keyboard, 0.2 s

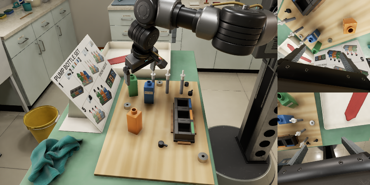R 149 411 1032, 0 100 0, 3 0 100, 110. L -10 439 720, -8 92 38, -81 17 -57, 110. Camera 668, -2 59 81, 100 4 0

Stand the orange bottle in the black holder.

L> a2 r5 s11 k5 q3 l2
